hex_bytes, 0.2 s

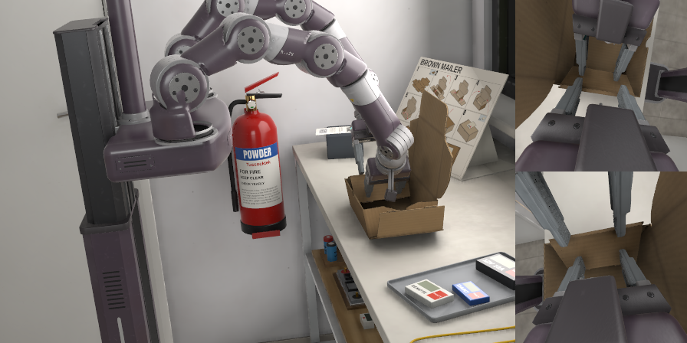R 250 625 1745, -4 73 69, 100 0 7, 66. L 242 582 1787, 4 86 -50, -100 0 -6, 67. Base. Camera 676, -3 30 95, 100 10 0

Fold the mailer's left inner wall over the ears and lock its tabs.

8027FE8828008008004D18088007FA80E85C81149D800800800
